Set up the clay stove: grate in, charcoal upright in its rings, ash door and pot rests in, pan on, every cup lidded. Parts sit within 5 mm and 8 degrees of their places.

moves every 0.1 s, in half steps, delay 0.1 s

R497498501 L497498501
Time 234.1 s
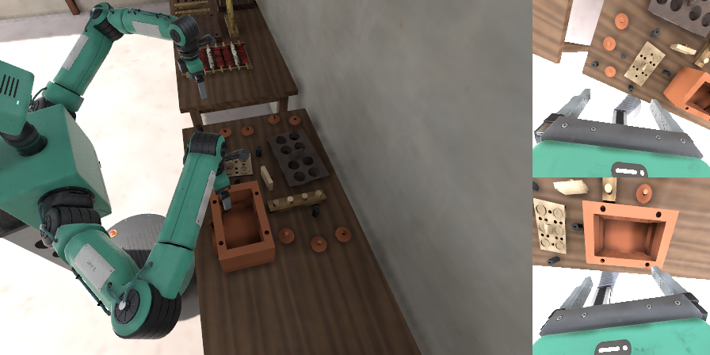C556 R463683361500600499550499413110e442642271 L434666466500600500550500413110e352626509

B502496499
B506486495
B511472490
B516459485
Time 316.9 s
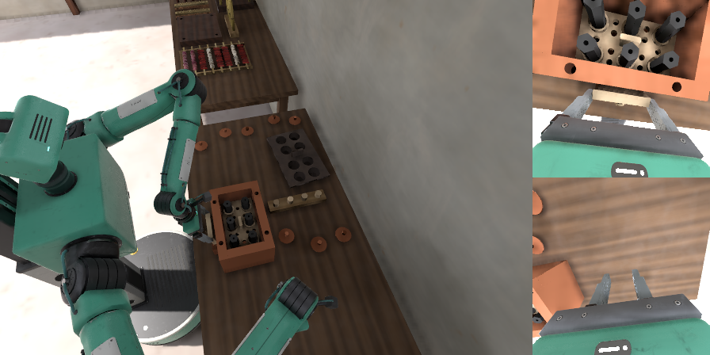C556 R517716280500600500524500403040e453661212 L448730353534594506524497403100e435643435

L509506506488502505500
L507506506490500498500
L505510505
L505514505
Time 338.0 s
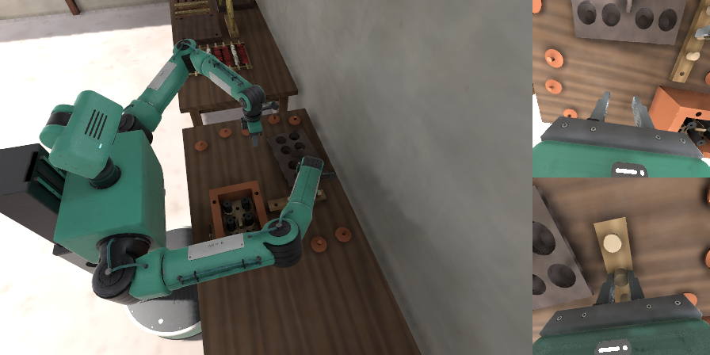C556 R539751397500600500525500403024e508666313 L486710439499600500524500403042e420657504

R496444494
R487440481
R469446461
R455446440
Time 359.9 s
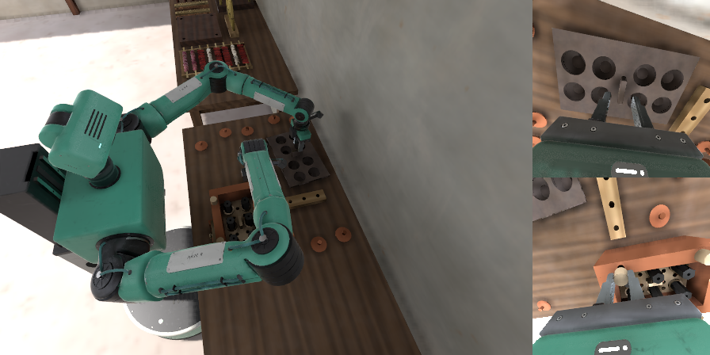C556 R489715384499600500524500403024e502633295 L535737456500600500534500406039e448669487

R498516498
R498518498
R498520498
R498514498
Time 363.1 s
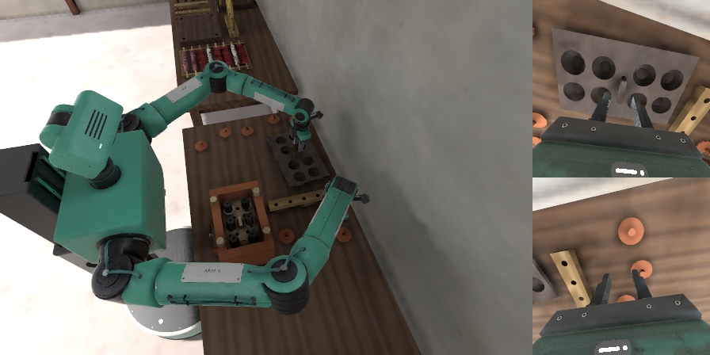C556 R561736362499600500524500403039e509657286 L535737455500600500534500406039e448669487

R574528478
R555526484
R531522490
R512520495
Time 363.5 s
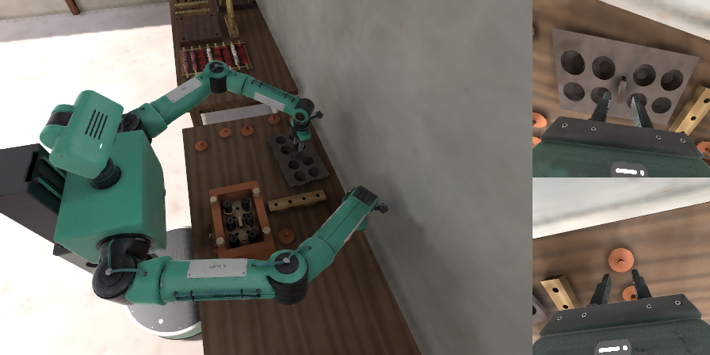C556 R576742358499600500524500403039e511666293 L535737455500600500534500406039e448669487

R502514498
R500508500498502498500
hold
hold
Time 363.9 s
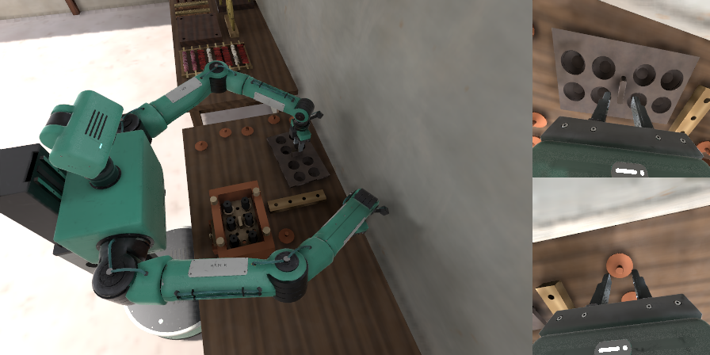C556 R577745358500600499524500403039e511669294 L535737455500600500534500406039e448669487

hold
R498498498 L498506498
L498516498
L498528498
L500534498
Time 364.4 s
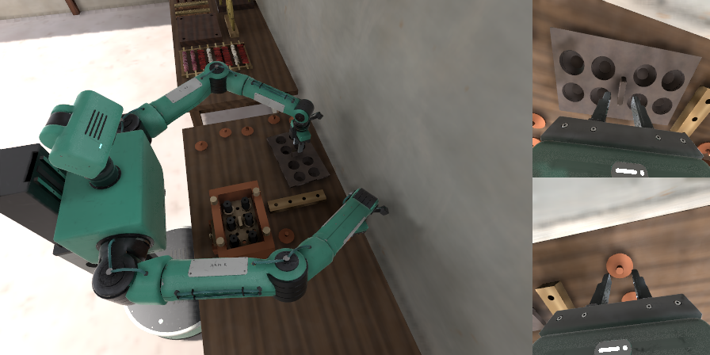C556 R577745358500600499524499403039e511669294 L535739455500600500534500406039e448670487

L498538498
L498540498500500498500
L498532498
L498520500
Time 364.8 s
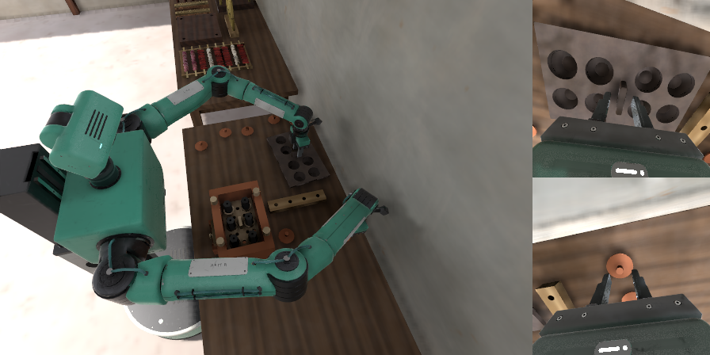C556 R577745358500600499524499403039e511669294 L535748455500600500534500406039e449674487

hold
L498500498
L498498498500500500461
hold
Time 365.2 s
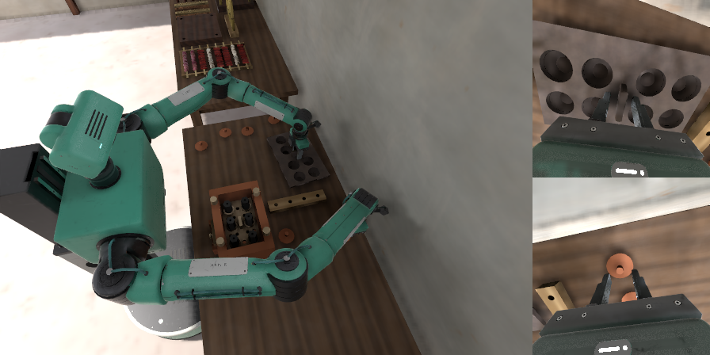C556 R577745358500600499524499403039e511669294 L535751455500600500534500406039e449676487

hold
hold
hold
hold
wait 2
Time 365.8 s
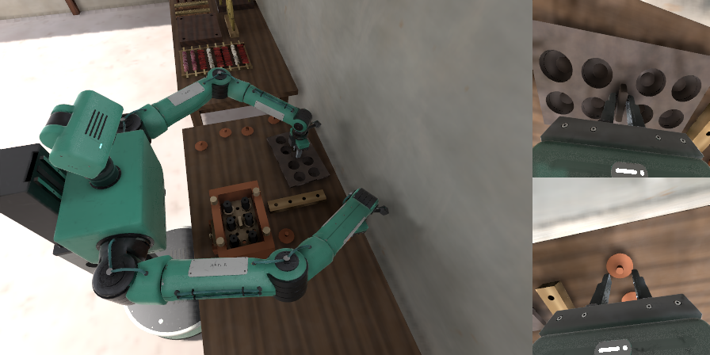C556 R577745358500600499524499403039e511669294 L535751455500600500534500406012e449676487

L498496498
L498486498
L496474496
Re499508508 L493450487e502474500
L486430475
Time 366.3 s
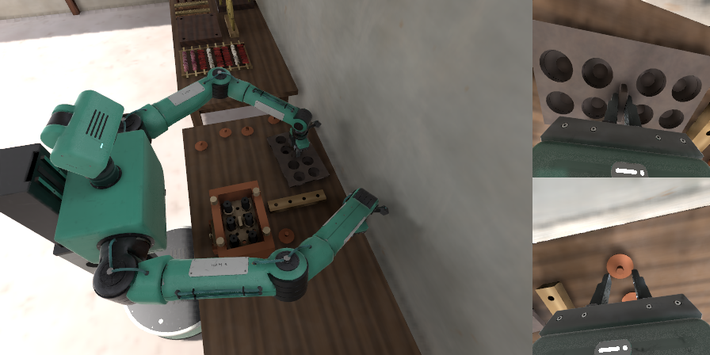C556 R577746358500600499524499403039e511669294 L535750455500600500534500406012e449675487

L473412456
L463412439500502500500
L457414432
L455418430e500462496
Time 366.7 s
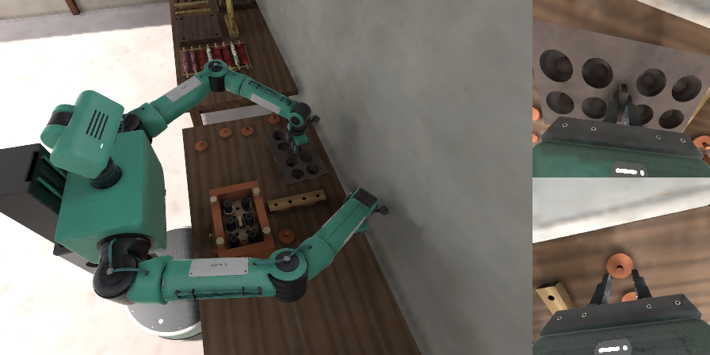C556 R577745358500600499524499403039e511669294 L530735447500600500534500406012e447667488

L455418428498502500500e500460494
L456418426498504500500e505458488
L456418426500504500500
L456418426
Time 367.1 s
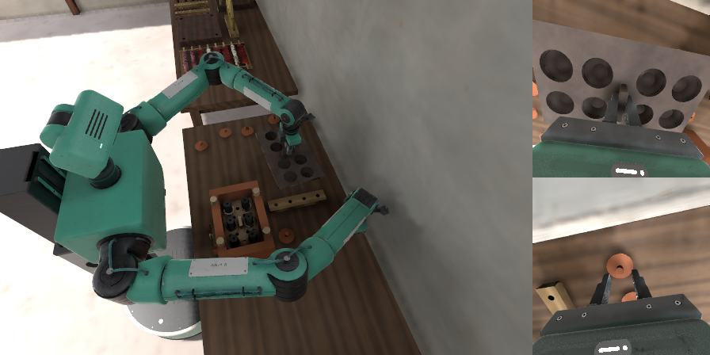C556 R577745358500600499524499403039e511669294 L521719432500600500533500405012e446659488

L452428422500504500500
L448440416
L445458409500504500500e520476473
L443472407e522476470
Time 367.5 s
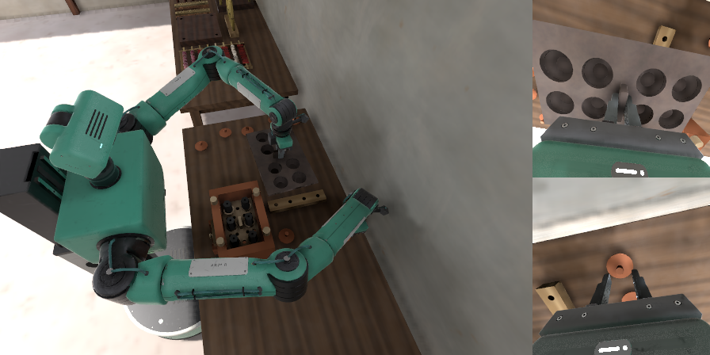C556 R577745358500600499524499403039e511669294 L511705416500600500531500405012e448652485

L441480405498504500500e527480464
L439484403498504500500e531482458
L439486405500504500500e534482453
L441486405500504500500e536482447
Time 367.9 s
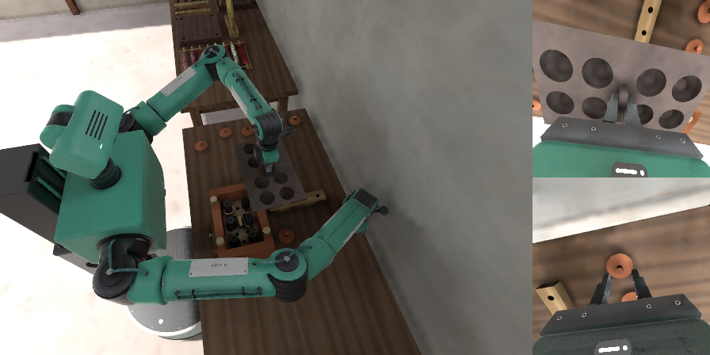C556 R577745358500600499524499403039e511669294 L497702394500600500529500404012e455646475

L439486405500504500500e537482443
L441486405500504500500e535478439
L443486409500504500500e533480434
L446486416498504500500e529482436
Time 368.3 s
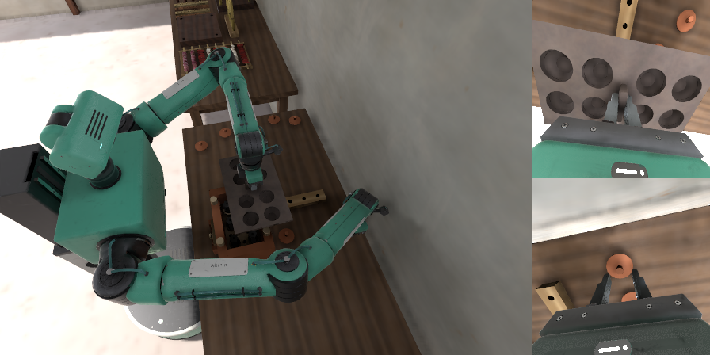C556 R577745358500600499524499403039e511669294 L486701376500600501527500404012e460642465

L457490432e524488448
L468496451e517492459
L480502470500502500500e512500475
L489506485e509508487
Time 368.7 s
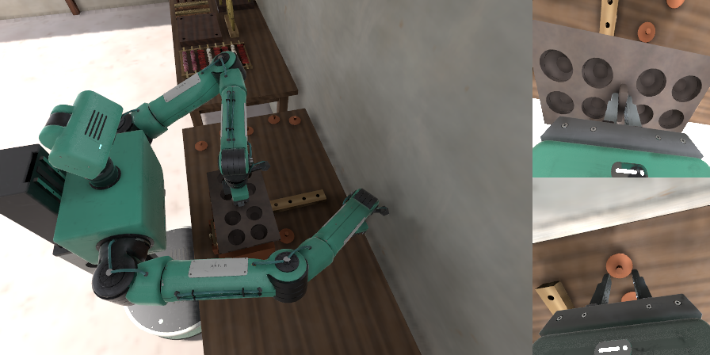C556 R577745358500600500524500403039e511669294 L477700361500600500525500403012e466639453

L494506496e504508496
L496504500e502506500
Le502506502
hold
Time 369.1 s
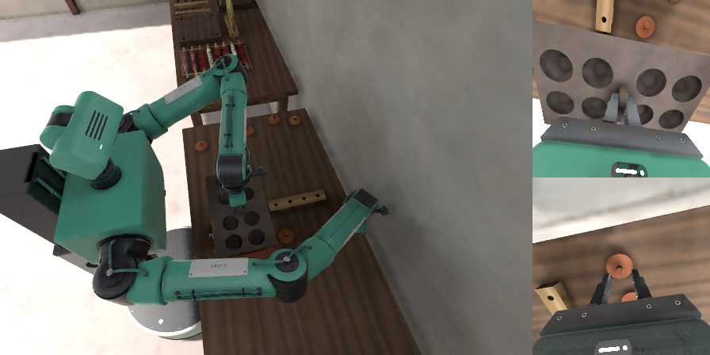C556 R577746358500600500524500403039e511669294 L476703359500600500524500403012e467640451

hold
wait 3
L496492502
L496492504
hold
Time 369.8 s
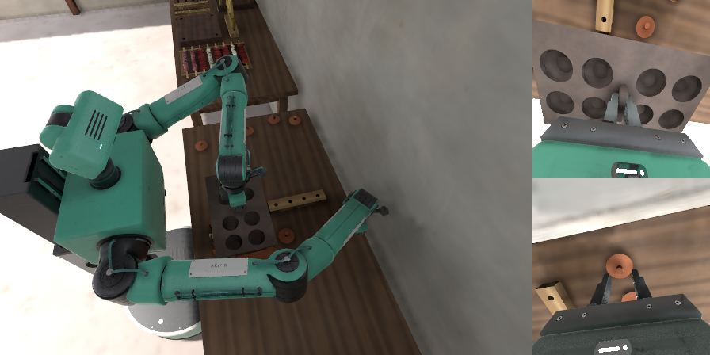C556 R577745358500600500524500403039e511669294 L476703359500600500524500403012e467640451

hold
L498492500
L498494500
L498502500
R496498500 L496512500
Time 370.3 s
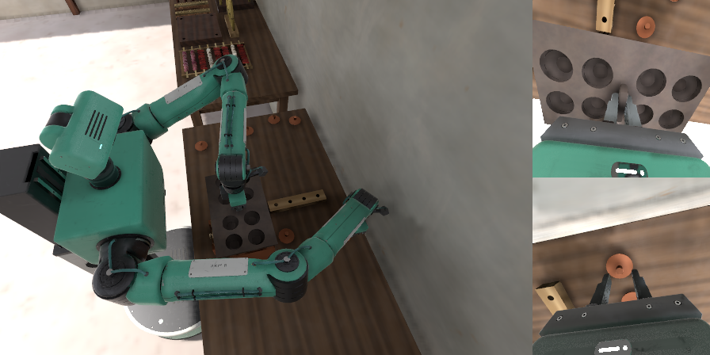C556 R577745358500600500524500403039e511669294 L476704360500600500524500403012e467641451

R496506502 L496520500e504510498
R496516504502498500500 L496524500e504510498
R494528506 L498520498500500498500
R494536504 L498514500
